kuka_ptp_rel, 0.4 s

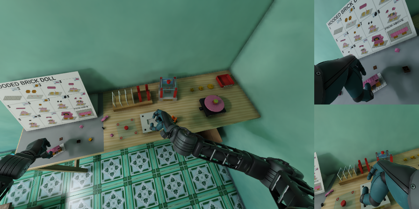R joints 16 40 -51 128 -3 -60 112, 471 -44 921, 31 67 -67, 91 -43 0, 13, tips 18 27 106, 18 67 108, 7 43 74, -10 40 66. L joints -10 70 -12 102 35 -46 53, 477 505 809, 0 -1 -100, -94 -35 1, 15, tips 17 -26 107, 17 -67 108, 6 -43 74, -10 -40 66. Torso joints 368. Base. Head -13 60. Camera 225 -15 1515, 49 -11 -87, -23 -97 0

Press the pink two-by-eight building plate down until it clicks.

R: GRIP(12.9)
L: PTP_REL {A1 -0.23, A2 -0.08, A3 -0.05, A4 -0.56, A5 0.00, A6 0.64, A7 -0.22}
L: GRIP(5.1)
L: SET_thumb({thumb_x 0.1, thumb_y -6.2, thumb_z 0.0})
L: SET_index({index_x -0.1, index_y 3.5, index_z 0.3})
